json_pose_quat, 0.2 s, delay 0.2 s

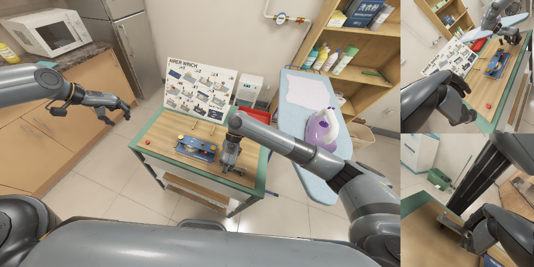R 388 -103 43, -1 0 -100, -96 29 1, 13, tips 16 30 123, 24 58 125, 6 63 124, -14 42 56. L 461 350 236, 1 0 -100, -70 71 0, 38, tips 16 -20 124, 26 -74 125, 6 -74 124, -13 -40 67. Camera 125 6 615, 61 5 -79, 8 -100 0
{"right": {"position": [0.388, -0.103, 0.043], "rotation": [0.004, 0.594, -0.804, -0.002], "gripper": 0.013, "thumb": [0.016, 0.030, 0.123], "index": [0.024, 0.058, 0.125], "middle": [0.006, 0.063, 0.124], "ring": [-0.014, 0.042, 0.056]}, "left": {"position": [0.461, 0.350, 0.236], "rotation": [0.003, -0.378, 0.926, 0.000], "gripper": 0.038, "thumb": [0.016, -0.020, 0.124], "index": [0.026, -0.074, 0.125], "middle": [0.006, -0.074, 0.124], "ring": [-0.013, -0.040, 0.067]}}

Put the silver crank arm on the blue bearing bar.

{"right": {"position": [0.388, -0.103, 0.084], "rotation": [0.005, 0.594, -0.804, -0.001], "gripper": 0.000, "thumb": [0.022, 0.067, 0.106], "index": [0.022, 0.038, 0.116], "middle": [0.006, 0.044, 0.115], "ring": [-0.013, 0.043, 0.056]}, "left": {"index": [0.026, -0.073, 0.124], "middle": [0.006, -0.075, 0.124], "ring": [-0.013, -0.040, 0.066]}}
